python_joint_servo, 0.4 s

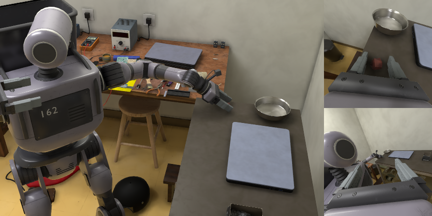R joints 65 41 -6 128 -59 66 11, 275 -115 357, 3 100 -7, 99 -4 -12, 94. L joints 125 131 -113 119 -146 63 47, 284 688 21, 51 65 -57, 79 -62 0, 58. Torso joints 356. Camera 1239 -305 943, -68 46 -58, 55 83 1
right.servo_j([1.141, 0.722, -0.102, 2.229, -1.038, 1.159, 0.186])
right.gripper.move(0.094)
left.servo_j([2.178, 2.291, -1.979, 2.076, -2.549, 1.098, 0.822])
left.gripper.move(0.058)
torso.move(0.356)

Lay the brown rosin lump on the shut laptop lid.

left.gripper.move(0.050)
